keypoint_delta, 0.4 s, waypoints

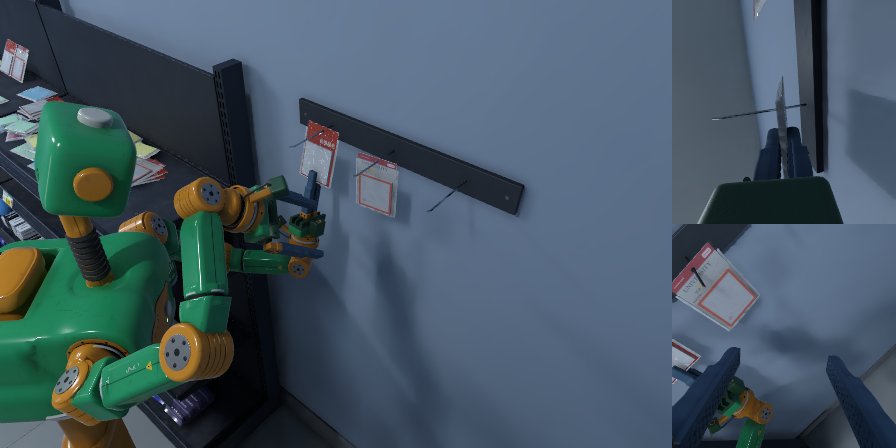R -40 550 670, 65 60 46, 13 51 -85, 80. L -45 611 925, 17 -97 20, 64 26 73, 5. Camera 1873, 0 63 78, 100 0 0

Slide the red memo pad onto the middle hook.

R500500500 L487499486500501501506502508
